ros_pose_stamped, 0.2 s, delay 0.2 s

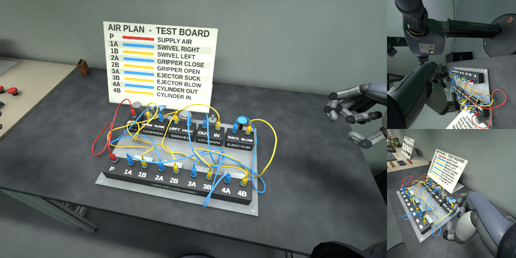R 295 -325 253, -1 54 -84, 98 16 9, 17, tips 17 25 106, 17 70 107, 6 44 75, -10 40 66, -22 39 60. L 470 319 236, 28 -65 -71, 92 39 1, 18, tips 17 -24 107, 17 -70 108, 6 -44 74, -10 -40 66, -21 -39 60. Base. Head -12 50. Camera 126 -15 526, 63 -13 -76, -20 -98 0
right_pose: {position: {x: 0.2947, y: -0.3255, z: 0.2532}, orientation: {x: -0.614, y: -0.738, z: -0.210, w: 0.183}}
right_gripper: {position: 0.0173}
right_thumb: {thumb_x: 0.0173, thumb_y: 0.0247, thumb_z: 0.1063}
right_index: {index_x: 0.0169, index_y: 0.0699, index_z: 0.1074}
right_middle: {middle_x: 0.0065, middle_y: 0.0440, middle_z: 0.0745}
right_ring: {ring_x: -0.0095, ring_y: 0.0399, ring_z: 0.0656}
right_little: {little_x: -0.0216, little_y: 0.0395, little_z: 0.0596}
left_pose: {position: {x: 0.4705, y: 0.3192, z: 0.2362}, orientation: {x: 0.513, y: 0.769, z: -0.206, w: 0.322}}
left_gripper: {position: 0.0175}
left_thumb: {thumb_x: 0.0169, thumb_y: -0.0243, thumb_z: 0.1067}
left_index: {index_x: 0.0171, index_y: -0.0697, index_z: 0.1078}
left_middle: {middle_x: 0.0060, middle_y: -0.0439, middle_z: 0.0745}
left_ring: {ring_x: -0.0097, ring_y: -0.0399, ring_z: 0.0660}
left_little: {little_x: -0.0210, little_y: -0.0387, little_z: 0.0599}
base: {forward: 0.0000, left: 0.0000, turn_left: 0.000}
head: {pan: -0.202, tilt: 0.869}

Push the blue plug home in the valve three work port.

right_gripper: {position: 0.0177}
right_thumb: {thumb_x: 0.0172, thumb_y: 0.0245, thumb_z: 0.1057}
right_index: {index_x: 0.0168, index_y: 0.0699, index_z: 0.1074}
right_middle: {middle_x: 0.0065, middle_y: 0.0440, middle_z: 0.0746}
right_ring: {ring_x: -0.0095, ring_y: 0.0398, ring_z: 0.0656}
right_little: {little_x: -0.0215, little_y: 0.0395, little_z: 0.0597}
left_pose: {position: {x: 0.4534, y: 0.2783, z: 0.2292}, orientation: {x: 0.509, y: 0.770, z: -0.202, w: 0.328}}
left_gripper: {position: 0.0076}
left_thumb: {thumb_x: 0.0174, thumb_y: -0.0295, thumb_z: 0.1047}
left_index: {index_x: 0.0176, index_y: -0.0650, index_z: 0.1058}
left_middle: {middle_x: 0.0060, middle_y: -0.0440, middle_z: 0.0738}
left_ring: {ring_x: -0.0098, ring_y: -0.0403, ring_z: 0.0653}
left_little: {little_x: -0.0209, little_y: -0.0391, little_z: 0.0589}
head: {pan: -0.200, tilt: 0.869}
